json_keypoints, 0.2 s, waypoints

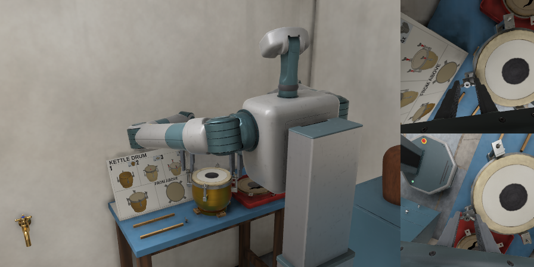R 482 -89 206, 0 -1 -100, 97 24 -1, 34. L 656 82 205, 0 0 -100, -77 -64 0, 34. Base. Camera -806 794 950, 83 -45 -33, -48 -88 -3
{"right": {"points": [482.2, -88.2, 325.6, 455.2, -95.7, 205.8, 508.1, -82.8, 205.5]}, "left": {"points": [655.6, 81.5, 325.5, 634.9, 64.3, 205.4, 676.9, 99.0, 205.6]}, "base": [0.0, 0.0, 0.000]}

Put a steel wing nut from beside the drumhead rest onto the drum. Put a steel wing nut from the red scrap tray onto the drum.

{"right": {"points": [482.0, -88.7, 325.8, 471.1, -85.4, 205.8, 490.5, -92.9, 205.7]}, "left": {"points": [655.5, 82.0, 325.7, 645.8, 81.1, 205.7, 665.7, 82.8, 205.7]}, "base": [0.0, -0.1, 0.000]}
